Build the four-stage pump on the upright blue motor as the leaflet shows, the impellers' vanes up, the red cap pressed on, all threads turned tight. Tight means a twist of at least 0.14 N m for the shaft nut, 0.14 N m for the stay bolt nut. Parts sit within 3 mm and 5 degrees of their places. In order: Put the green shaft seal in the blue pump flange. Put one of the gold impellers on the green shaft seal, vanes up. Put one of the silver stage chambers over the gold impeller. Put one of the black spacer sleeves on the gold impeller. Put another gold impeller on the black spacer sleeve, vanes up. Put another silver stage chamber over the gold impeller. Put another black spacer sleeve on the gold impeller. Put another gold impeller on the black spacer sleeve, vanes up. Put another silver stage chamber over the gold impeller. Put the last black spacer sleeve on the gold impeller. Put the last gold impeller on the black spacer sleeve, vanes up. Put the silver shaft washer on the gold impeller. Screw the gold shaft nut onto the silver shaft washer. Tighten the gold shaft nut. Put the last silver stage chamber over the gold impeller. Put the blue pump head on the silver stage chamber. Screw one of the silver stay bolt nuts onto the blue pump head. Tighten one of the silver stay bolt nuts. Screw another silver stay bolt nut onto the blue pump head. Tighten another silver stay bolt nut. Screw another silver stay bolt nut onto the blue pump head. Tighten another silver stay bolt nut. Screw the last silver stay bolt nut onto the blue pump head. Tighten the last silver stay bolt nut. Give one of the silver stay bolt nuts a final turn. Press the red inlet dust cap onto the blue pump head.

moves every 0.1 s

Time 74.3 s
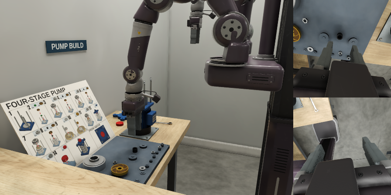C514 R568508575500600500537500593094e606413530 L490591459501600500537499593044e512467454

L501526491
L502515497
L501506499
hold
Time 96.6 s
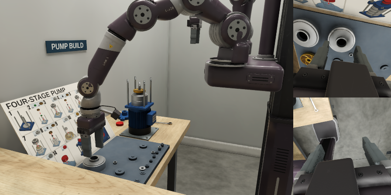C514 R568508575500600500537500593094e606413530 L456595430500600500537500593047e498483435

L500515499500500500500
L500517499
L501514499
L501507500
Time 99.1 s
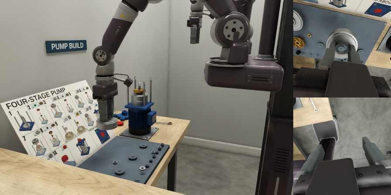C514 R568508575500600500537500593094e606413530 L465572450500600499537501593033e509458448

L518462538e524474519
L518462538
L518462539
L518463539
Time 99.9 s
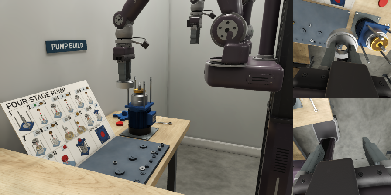C514 R568508575500600500537500593094e606413530 L479541483500600500537500593033e528439462

L522483547
L522491548
L521497545
L519498540
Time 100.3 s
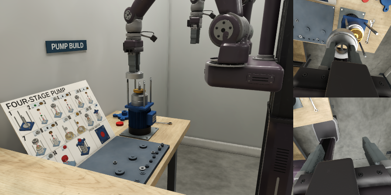C514 R568508575500600500537500593094e606413530 L488535503500600500537501593033e533438470

L514499528
L509499517
L504499508
hold
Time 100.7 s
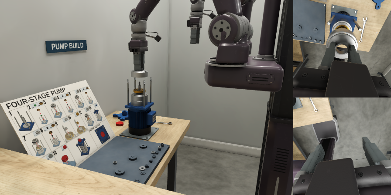C514 R568508575500600500537500593094e606413530 L493535514500600500537500593033e534440475

hold
hold
hold
hold
L501499498
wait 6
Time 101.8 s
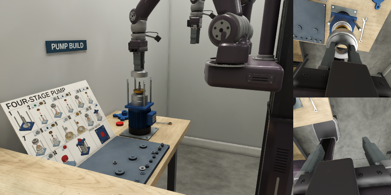C514 R568508575500600500537500593094e606413530 L492535514500600500537500593033e534440475

L501507499
L501518498
L501532498
L501540499
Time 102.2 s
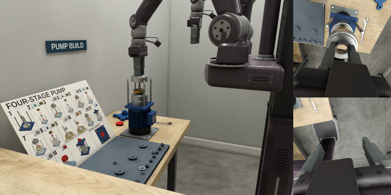C514 R568508575500600500537500593094e606413530 L493543514500600500537500593033e532443477

L501535499
L501526499
L501517499
L501510499
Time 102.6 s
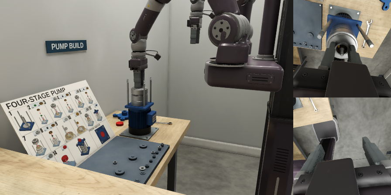C514 R568508575500600500537500593094e606413530 L492555514500600500537500593033e528450480

L501504498
hold
hold
L501501499500500500511
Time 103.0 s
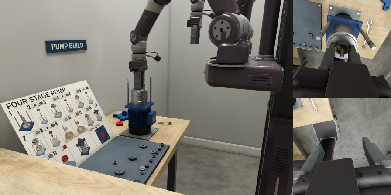C514 R568508575500600500537500593094e606413530 L493557514500600500537500593033e528451480

hold
hold
hold
L500498499
L500491499
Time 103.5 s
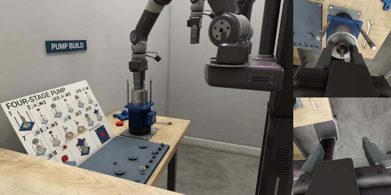C514 R568508575500600500537500593094e606413530 L493557514500600500537500593044e528451480

L500482499
L501472499
L501466497
L500471483500498500500
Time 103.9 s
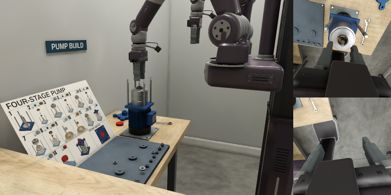C514 R568508575500600500537500593094e606413530 L493547514500600501537500593044e531445477

L498480466499494500500
L497490453499491500500
L497498446500489500500
L497505444500489500500
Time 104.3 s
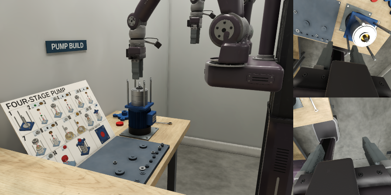C514 R568508575500600500537500593094e606413530 L491542493500600501523499597044e534438466

L497511444499489499500
L497517446499488499500
L497521447499488500500
L497524448499489501500
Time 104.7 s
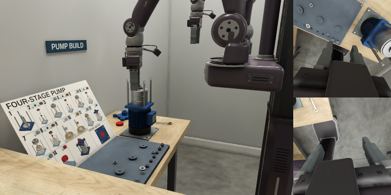C514 R568508575500600500537500593094e606413530 L490550470500600501507499600044e531438456

L497525449499489501500
L497525449499488500500
L497525449499488500500
L497526449499488501500
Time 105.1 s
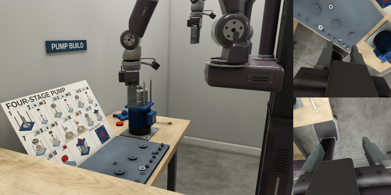C514 R568508575500600500537500593094e606413530 L489560449500600501490499599044e525443447

L498526449499488501500
L497525450499489500500
L497525450499489500500
L497526449498488501500
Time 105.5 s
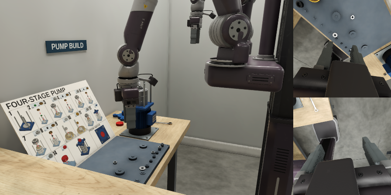C514 R568508575500600500537500593094e606413530 L487571427501600501473499596044e518451434

L497526449498488501500
L497526450499488500500
L498525449499489500500
L498526449499489501500
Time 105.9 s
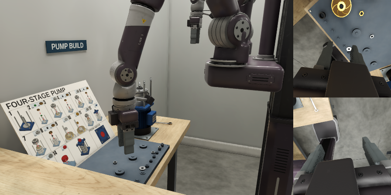C514 R568508575500600500537500593094e606413530 L486581408501600501459499591044e514462420

L497526451499489501500
L498527458499489500500
L499526466498490500500
L500522480498493501500
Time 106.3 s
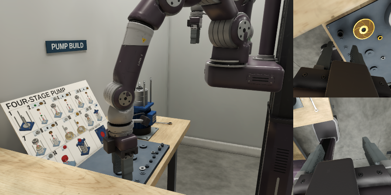C514 R568508575500600500537500593094e606413530 L485594389501600501444500583044e513474408

L500516492499496501500
L501509499
L501502500
hold
hold
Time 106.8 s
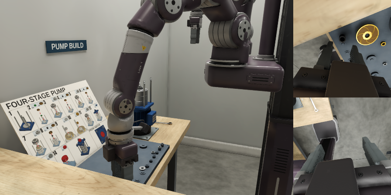C514 R568508575500600500537500593094e606413530 L485597388500600500442500581044e512478406

hold
hold
L500499501
L500499502
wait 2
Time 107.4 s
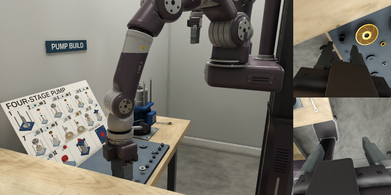C514 R568508575500600500537500593094e606413530 L485597388500600500442500582044e512478406

hold
L501505500500500500484
L502510500
L502514500
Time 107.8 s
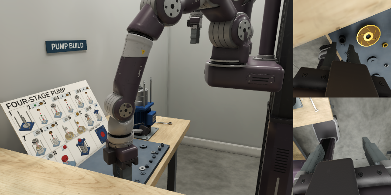C514 R568508575500600500537500593094e606413530 L485600388500600500442500582028e512481406

L501515500
L501515500
L501512500
L501507500
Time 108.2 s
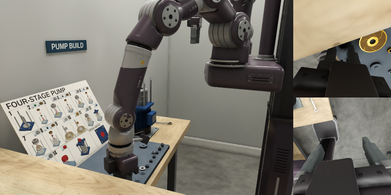C514 R568508575500600500537500593094e606413530 L485607388500600500442500582028e511486405

hold
hold
hold
L501499501500500500487
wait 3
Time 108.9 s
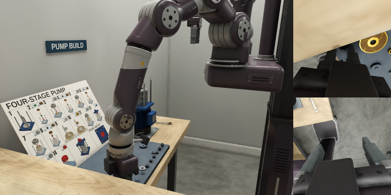C514 R568508575500600500537500593094e606413530 L485607388500600500442500582028e511487405

hold
hold
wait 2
L500499500500500500496
hold
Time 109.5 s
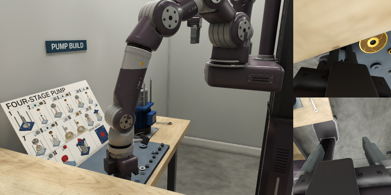C514 R568508575500600500537500593094e606413530 L485607388500600500442500582019e511487405

hold
hold
L501490501
L501480503
L502469512500502500500
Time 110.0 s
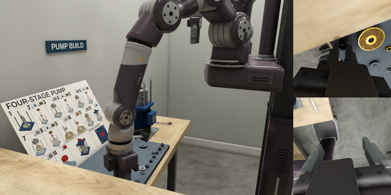C514 R568508575500600500537500593094e606413530 L485604388500600500442500582019e511483406

L503461523500505500500
L504462536500508500500
L504468545500511500500e506469532
L505472549501512499500
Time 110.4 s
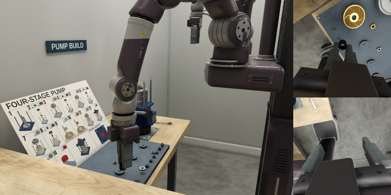C514 R568508575500600500537500593094e606413530 L486588402499600499452501587019e513468416

L505472549501513499500
L505472549501513500500
L505472549501512500500
L505472549501512499500
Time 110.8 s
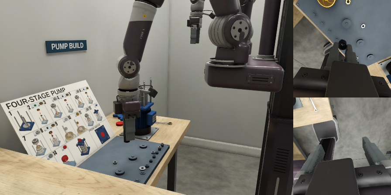C514 R568508575500600500537500593094e606413530 L488576423499600499468501595019e517456430

L505472550501513499500
L505472550501513500500
L505472549501512500500
L504472549501512499500
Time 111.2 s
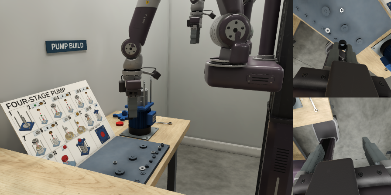C514 R568508575500600500537500593094e606413530 L489564444499600499486501599019e523446444

L504472550501513499500
L504472550501513499500
L505472549501512499500
L505472549501512499500
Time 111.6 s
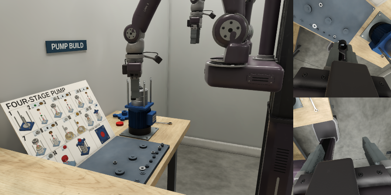C514 R568508575500600500537500593094e606413530 L491553465500600499505501600019e530439454

L504472550502512500500
L504475551502513500500
L505478552501513500500
L505484553500512499500
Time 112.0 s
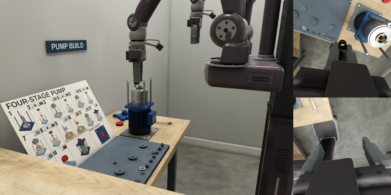C514 R568508575500600500537500593094e606413530 L492542487499600499523501597019e535436462

L505490554501512499500
L504496551501510500500
L504499545501507500500
L503500532
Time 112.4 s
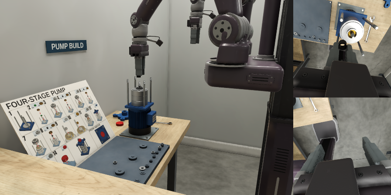C514 R568508575500600500537500593094e606413530 L494540508500600499536501593019e534439473

L502500520
L501499509
L501499502
hold
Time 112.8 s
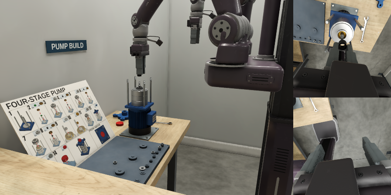C514 R568508575500600500537500593094e606413530 L494540514500600500537500593019e534441476

hold
hold
hold
L501499498
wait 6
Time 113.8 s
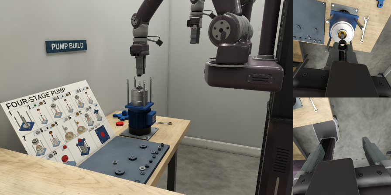C514 R568508575500600500537500593094e606413530 L494540514500600500537500593019e534440476

L501506499
L501512499
L500518499
L500521499
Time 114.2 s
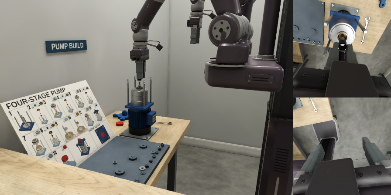C514 R568508575500600500537500593094e606413530 L494546514500600500537500593019e532443477

L500522499
L501520499
L501515498
L501510499
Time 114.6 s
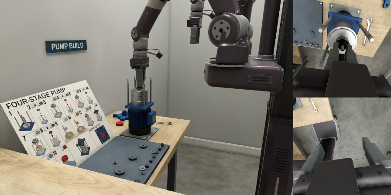C514 R568508575500600500537500593094e606413530 L494554513500600500537500593019e530448480

L501505499
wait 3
L501499499500500500540
L501499499500500500540
L500499499500500500540
L500499499500500500540
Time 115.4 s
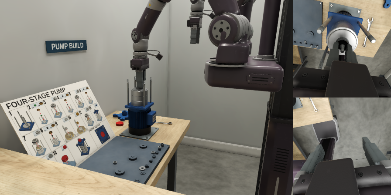C514 R568508575500600500537500593094e606413530 L494555513500600500537500593019e529449480

L501499499500500500540
L501499499500500500540
hold
hold
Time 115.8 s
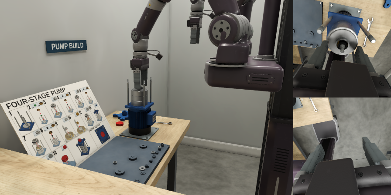C514 R568508575500600500537500593094e606413530 L494555513500600500537500593068e529449480

L501495499
L501487499
L500476498
L500467496
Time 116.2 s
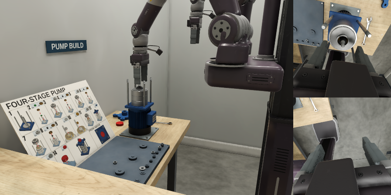C514 R568508575500600500537500593094e606413530 L494548513500600500537500593068e531445478

L497469484
L493482464500498500500
L489494450500497500500
L488501444500497500500
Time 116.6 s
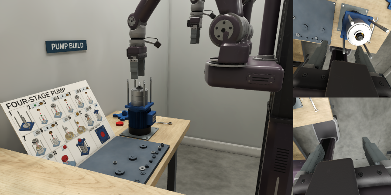C514 R568508575500600500537500593094e606413530 L491542498500600500535500594068e533438469

L488506444500497500500
L489512445499497500500
L489518446499497500500
Re500499500 L490523448499497500500e488512479
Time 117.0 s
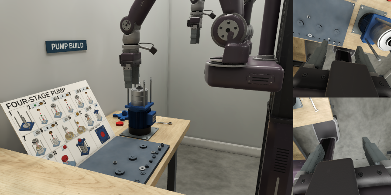C514 R568508575500600500537500593094e606413530 L487546477500600501531499595068e529438459

L490526449499496501500
L490527450499496501500
L490528450499497501500
L489528450499497501500
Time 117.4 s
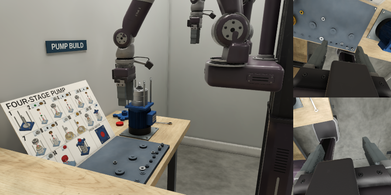C514 R568508575500600500537500593094e606413530 L482558456500600501526499597068e523445449

L489528450499497501500
L490527450499497500500
L490528450499497500500
L490528450499497501500
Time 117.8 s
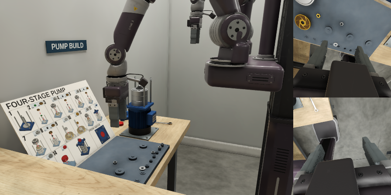C514 R568508575500600500537500593094e606413530 L478570435501600501522499598068e514454438

L490528450499496501500
L490527451499496501500
L490527451499497501500
L490528450499497501500
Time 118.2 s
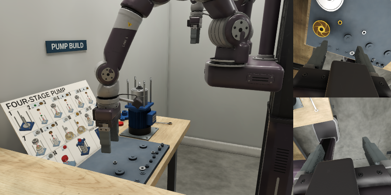C514 R568508575500600500537500593094e606413530 L473583411500600501516499599068e509466424

L491528454499497501500
L493529461499497501500
L495526473
L498520487499499501500
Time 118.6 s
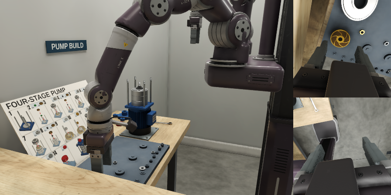C514 R568508575500600500537500593094e606413530 L470595397500600501513499599068e506479414

L500513496499499500500
hold
hold
hold
hold
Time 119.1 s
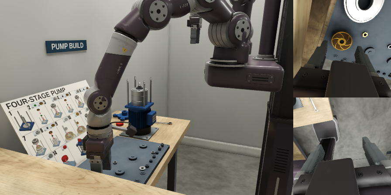C514 R568508575500600500537500593094e606413530 L470597396500600500512500599068e505483413

hold
L501499501
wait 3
L501504501
L501510501
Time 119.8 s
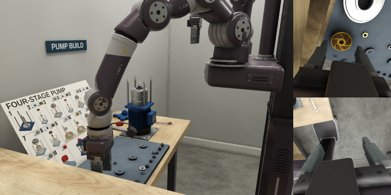C514 R568508575500600500537500593094e606413530 L470599397500600500512500599068e505483413

L501516500
L501519500
L501516500
L501510500
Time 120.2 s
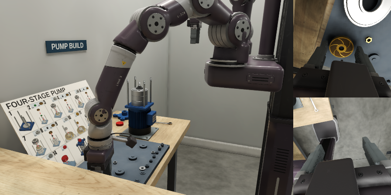C514 R568508575500600500537500593094e606413530 L470606396501600500512500599068e504490413

L501504500
hold
hold
L501499500500500501485
hold
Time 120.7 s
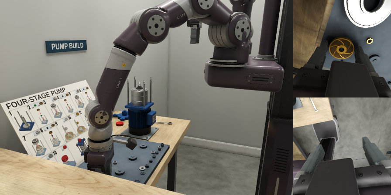C514 R568508575500600500537500593094e606413530 L470607396500600500512500599062e504491412

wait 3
L501499501500500500495
hold
hold
L501491500
L501481502
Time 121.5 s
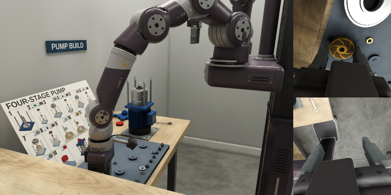C514 R567508575500600500537500593094e606413530 L470606396500600500512500599056e504490412

L503471512
L505464524499501500500
L508464536500503500500
L510467543501503499500
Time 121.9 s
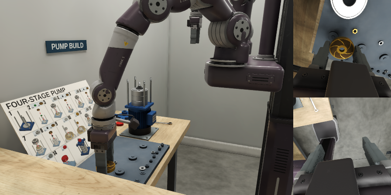C514 R568508575500600500537500593094e606413530 L471592406499600499514501599056e506476419

L511470545501503499500
L510470545500503499500
L510470545500503500500
L511470546501503500500
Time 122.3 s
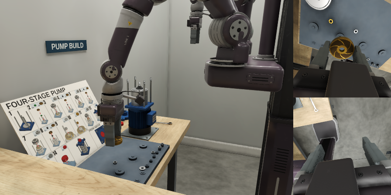C514 R568508575500600500537500593094e606413530 L475580425499600499518501598056e510462432

L511471546501504499500
L510471545501504499500
L509470545501503499500
L510470545501503499500
